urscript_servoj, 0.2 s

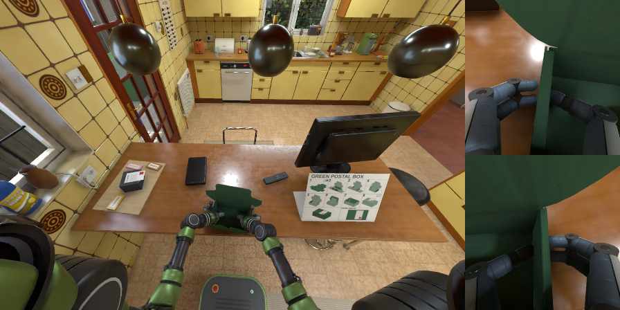R joints -21 -15 96 36 -38 83, 468 -69 16, 58 -7 -81, -11 -99 0, 16, tips 0 -18 128, 12 15 128, -12 15 128. L joints -1 -14 92 56 -55 46, 494 135 13, 66 -5 -75, -8 -100 0, 10, tips 0 13 127, 12 -15 132, -12 -13 130. Torso joints 752. Base. Camera 109 5 927, 68 4 -74, 6 -100 0
servoj([-0.3664, -0.2674, 1.6683, 0.6334, -0.6647, 1.4534]) # right
rq_move(223) # right
set_thumb([0.000, -0.018, 0.128]) # right
set_index([0.012, 0.015, 0.128]) # right
set_middle([-0.012, 0.015, 0.128]) # right
servoj([-0.0127, -0.2441, 1.5972, 0.9735, -0.9558, 0.8003]) # left
rq_move(235) # left
set_thumb([0.000, 0.013, 0.127]) # left
set_index([0.012, -0.015, 0.132]) # left
set_middle([-0.012, -0.013, 0.130]) # left
set_torso([0.752])
set_base([0.000, 0.000, 0.0000])

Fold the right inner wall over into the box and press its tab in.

servoj([-0.3600, -0.2668, 1.6716, 0.6430, -0.6698, 1.4430]) # right
rq_move(255) # right
set_thumb([0.000, -0.005, 0.121]) # right
set_index([0.012, 0.007, 0.125]) # right
set_middle([-0.012, 0.008, 0.125]) # right
servoj([-0.0097, -0.2512, 1.5655, 1.0274, -0.9207, 0.7154]) # left
rq_move(236) # left
set_thumb([0.000, 0.012, 0.127]) # left
set_index([0.012, -0.014, 0.131]) # left
set_base([0.000, 0.000, 0.0001])
